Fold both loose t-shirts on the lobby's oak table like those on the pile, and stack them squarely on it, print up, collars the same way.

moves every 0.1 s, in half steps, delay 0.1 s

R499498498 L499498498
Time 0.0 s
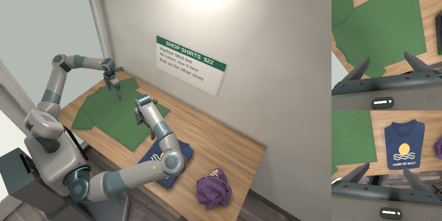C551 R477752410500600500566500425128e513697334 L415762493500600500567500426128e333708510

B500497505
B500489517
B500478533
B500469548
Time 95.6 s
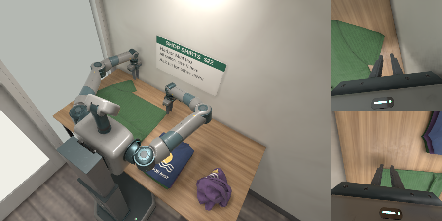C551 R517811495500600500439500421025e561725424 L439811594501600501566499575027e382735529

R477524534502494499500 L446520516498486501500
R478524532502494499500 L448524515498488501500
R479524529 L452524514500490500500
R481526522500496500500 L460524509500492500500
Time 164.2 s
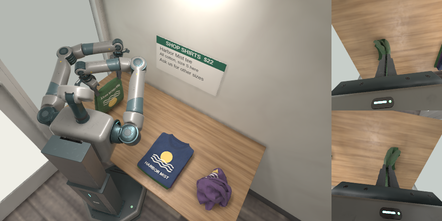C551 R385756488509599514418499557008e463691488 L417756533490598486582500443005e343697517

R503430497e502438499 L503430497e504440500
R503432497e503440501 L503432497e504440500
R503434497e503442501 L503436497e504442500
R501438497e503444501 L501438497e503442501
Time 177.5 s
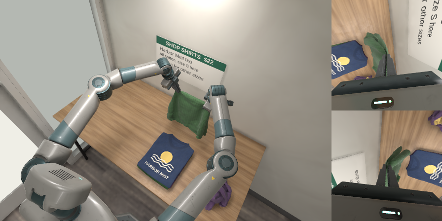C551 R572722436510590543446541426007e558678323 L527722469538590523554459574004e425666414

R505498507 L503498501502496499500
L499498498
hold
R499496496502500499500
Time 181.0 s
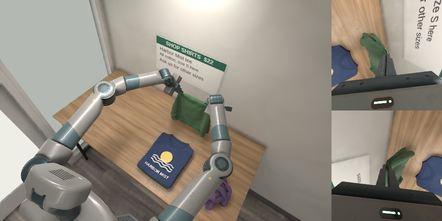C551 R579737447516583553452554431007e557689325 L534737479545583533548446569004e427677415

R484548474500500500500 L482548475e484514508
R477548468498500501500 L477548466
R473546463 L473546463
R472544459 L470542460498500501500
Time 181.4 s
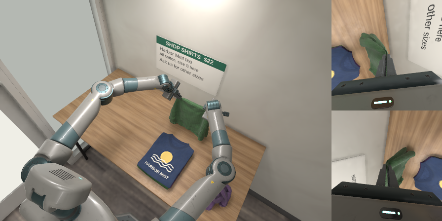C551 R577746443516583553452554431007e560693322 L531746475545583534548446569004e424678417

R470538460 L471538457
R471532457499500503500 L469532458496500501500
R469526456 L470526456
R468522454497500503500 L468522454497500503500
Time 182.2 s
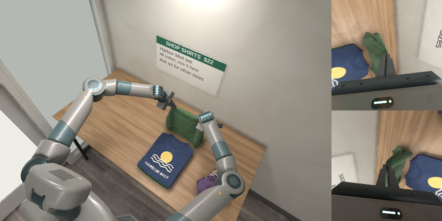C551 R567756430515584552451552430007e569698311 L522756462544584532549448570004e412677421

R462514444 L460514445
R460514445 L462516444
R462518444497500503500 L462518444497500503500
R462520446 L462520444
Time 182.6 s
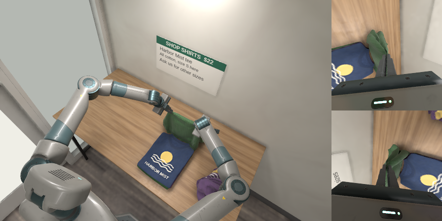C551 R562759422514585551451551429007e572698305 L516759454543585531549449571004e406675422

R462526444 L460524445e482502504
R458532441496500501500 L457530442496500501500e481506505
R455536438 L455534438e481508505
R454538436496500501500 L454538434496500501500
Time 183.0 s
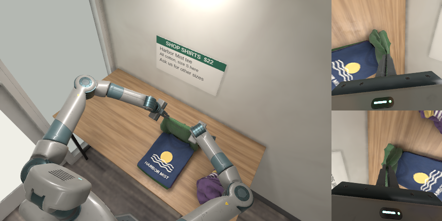C551 R556763413513586550450549429007e575700300 L510763445542586530550451571004e402675423

R452540435 L451542433
R453542432497500503500 L453544432497500503500
R453544432 L454546434
R454544436 L454544436
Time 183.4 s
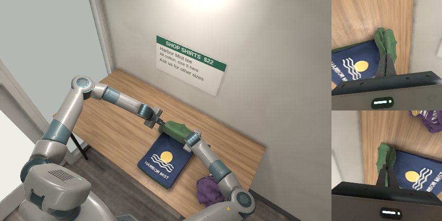C551 R548770403513586549450548428007e577704294 L503770435541586529550452572004e398677424

R455544438496500501500 L455544438496500501500e489528504
R459540443 L458540441e491526504
R462538446496500501500 L462538446496500501500e493520503
R467534453 L467532453e493524503
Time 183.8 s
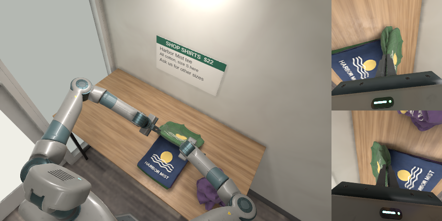C551 R542777393512587547449547427007e578709290 L496777425540587528550453573004e395681425

R472528459499498503500 L472528459e494522502
R478520470 L478520470498500501500
R485514478 L483514478
R491506486498500501500
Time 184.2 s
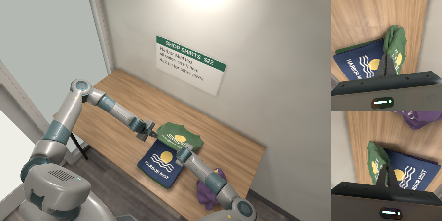C551 R538782387511588547449546427007e579712287 L492782419540588527551454573004e393684425

hold
hold
hold
L499498496
hold
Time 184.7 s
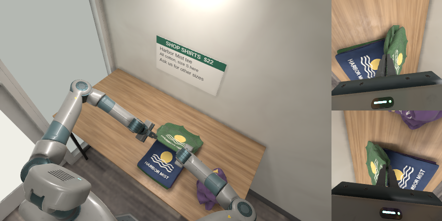C551 R537783386511588546449545427007e579713287 L492783418540588526551455573004e392685425

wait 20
R493500494 L495502493
R491506488 L491506488
R483514478 L484512480
R478520470 L477520472499500503500
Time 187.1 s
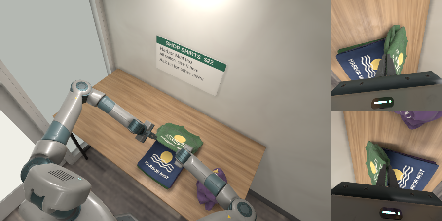C551 R536783386511588546449545427007e579713287 L491783417540588526551455573004e392686425

R470526460498500501500 L469526463
R466532455e499516492 L463532454
R461536448497500503500e498522488 L461538446496500501500
R457540443e497528486 L457542443
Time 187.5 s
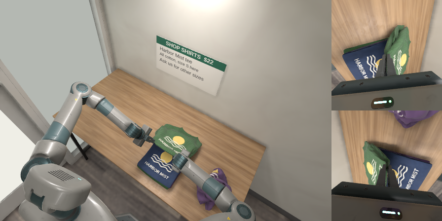C551 R532788380511588546449544426007e579716285 L487788412539588526551456573004e391689426

R454544440497498503500 L457544442496500501500
R454544440496498501500 L456544440497500503500e499540498
R457542443496500501500 L457542442e497538499
R461540446496500501500 L460538445497500503500e499534498
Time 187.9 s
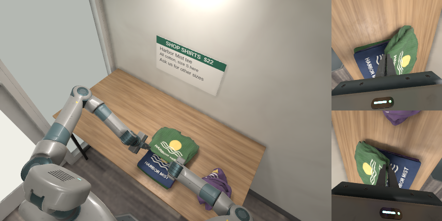C551 R525795371509589544448542426007e579721282 L480795403538589524552457574004e389696426

R463536452 L463536452e497538497
R467530457 L467530459496500501500e497530497
R475522467498500501500 L475524467
R482516475 L482516475
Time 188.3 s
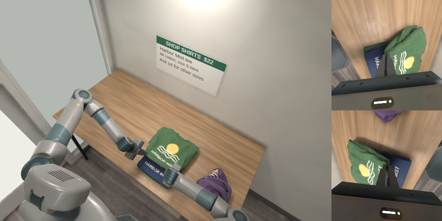C551 R520801364509590543448541425007e577726280 L474801395537590523552459575004e389702425

hold
hold
hold
R497498497
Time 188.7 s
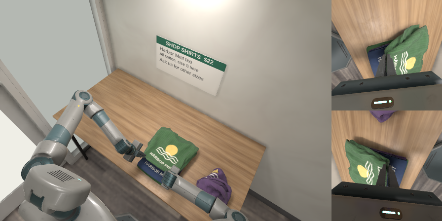C551 R518802361509590543448541425007e577728279 L473803393537590523552460575004e388704425

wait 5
R500500500
hold
hold
hold
R496500495 L497500497
R495502491 L495504493
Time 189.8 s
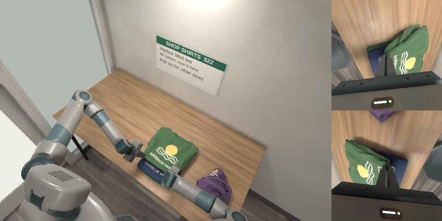C551 R518803362509590543448541425007e577728280 L473803393537590523552460575004e388704425

R491508486 L491510488
R488512481 L487514482
R485518476 L485516478
R483520472 L482520475
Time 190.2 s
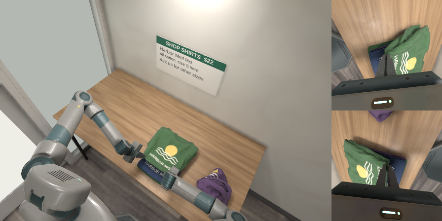C551 R517804360509590543448541425007e577729279 L472804392537590523552460575004e388706425

R481522471 L481522473
R481522473 L481522471
R481522473 L481522473
R485518476 L482520475
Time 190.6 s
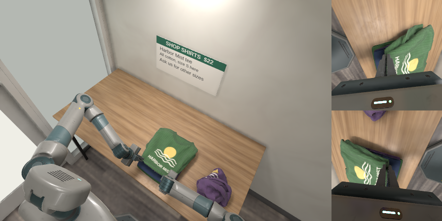C551 R515807356509590543448541425007e576733277 L469807388537590523552460575004e388710424

R488514479 L486516480e503514497
R490510485 L488510485
R494506489 L492506490
R495504493
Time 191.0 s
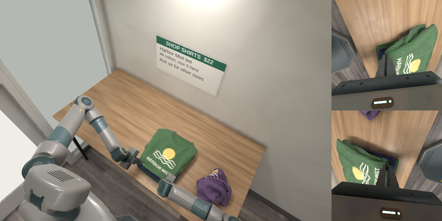C551 R513810353509590543448541425008e575735276 L467810385537590523552459575004e388714423

hold
hold
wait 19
R499498498 L500496500
R500492500497500503500 L501492502
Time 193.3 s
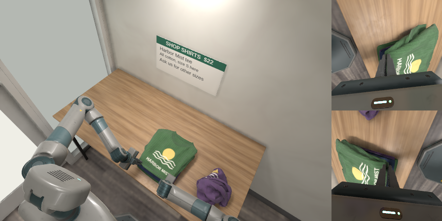C551 R513810353509590543448541425008e575736275 L467811385537590523552459575004e388714423

R504484505 L504484505497500503500
R506474511495500504500 L508474510495500504500
R510466515493500505500e512462519 L509464514495500504500
R513456518493500505500e512454521 L513458517493500505500
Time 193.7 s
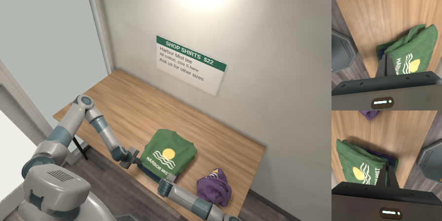C551 R513809353508590542447540425007e575734276 L468809385536591522553461575004e388711424

R514450520491500505500e514450520 L513450518493500505500
R514444520491500505500e512450521 L515444522493500505500
R514440520491500505500e512448521 L516440520491500505500
R512436519491498505500 L516436520491500505500
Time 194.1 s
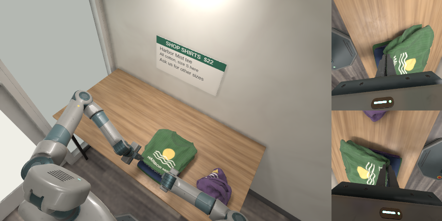C551 R516802357505592538446535423007e577727279 L470802389534592518554465577004e388703425

R512434519491498505500 L513434518492500507500
R511434517491500505500e507466512 L510434515492500507500e503430501
R507434512491500505500e509452514 L509436512492500507500e501432497
R505436507491500505500e509450514 L507436506491500505500e499436498
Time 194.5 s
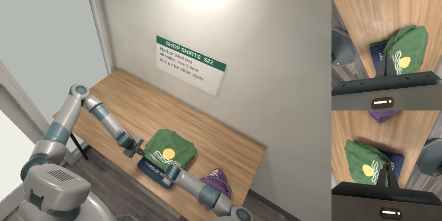C551 R518792360502594534446529421007e579719281 L472792392531594514555470578004e388692426

R501434502493500505500e509446514 L503434501493500505500e497440499
R497432497493500505500 L497432497493500505500e492442497
R493426492493500505500 L493428492491500505500e492442495
R491422486491500505500 L489424487491500505500e488440492
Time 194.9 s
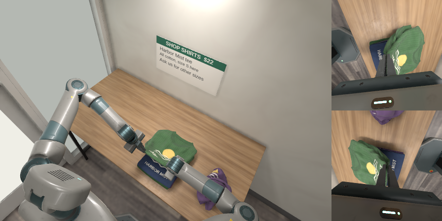C551 R518782361500595530445525420007e580711283 L473781393528595510555475579004e388682425

R487416483492500507500 L487416482492500507500
R486412480490500508500 L485412478492500507500
R482406475490500508500 L484406474490500508500
R481404471489500506500 L481404473490500508500
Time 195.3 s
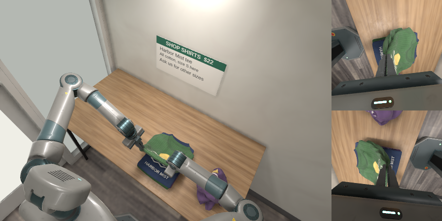C551 R517769359496597526444519420007e582704284 L472769391525597506556480580004e385672424

R478400470489500506500e502434506 L479400472489500506500e477436485
R477400468489500506500 L477400468489500506500
R477400468489500506500 L475400469489500506500
R477402468489500506500 L477404466492500507500
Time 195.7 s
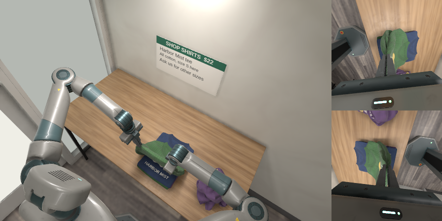C551 R514755355493598521443514419007e582693285 L469755387522598501557486581004e381662422

R477404468491500505500 L477404468492500507500
R477406468492500507500 L477408468492500507500e482450481
R477412468492498507500 L477412468492500507500e481456484
R478418470491498505500 L480418469491500505500e483458483
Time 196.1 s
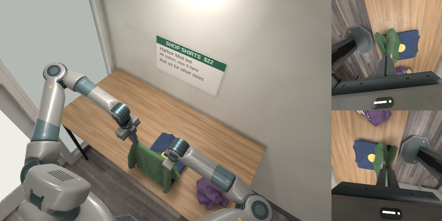C551 R511740351490598516443508418007e582684286 L466740382519598497557492582004e378653419

R481426471493500505500 L481426471493500505500
R481432473493500505500 L481432473493500505500
R483442477 L483442477495500504500
R486450480495500504500 L486450480495500504500
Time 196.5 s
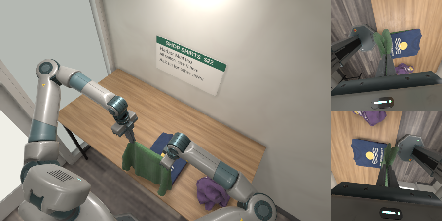C551 R508727346487598512443503418007e581676285 L463727378516598493557497582004e375647416

R488464485 L490464485
R492474490496500501500 L492474490
R495484493 L495486493498500501500
L497492497
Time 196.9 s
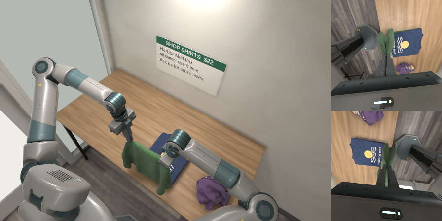C551 R506720343486598510443500418007e580673285 L461720375514599490557500582004e374644415

hold
hold
hold
hold
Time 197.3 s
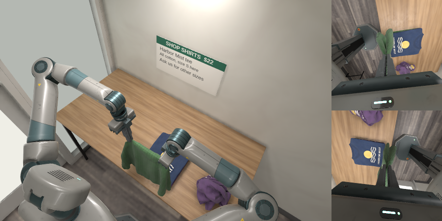C551 R506719343486599509443500418007e580672286 L460719375514598490557500582004e373644415

hold
hold
B500504500
B500512500
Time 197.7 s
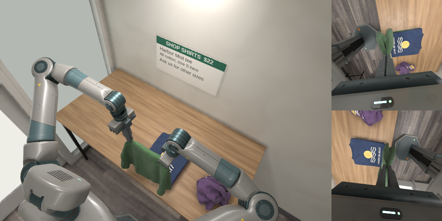C551 R506719343486599509443500418007e580672286 L460719375514598490557500582004e373644415

B501522500
B501531500
B502540500
B502549499
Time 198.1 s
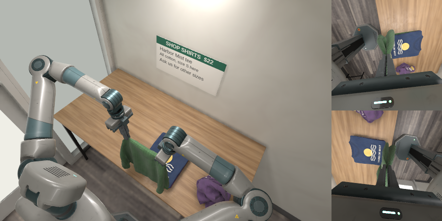C551 R500719347485598510443500418007e573672291 L455719379514599490557500582004e366644420

B502556499
B502561499
B502564500
B502567500
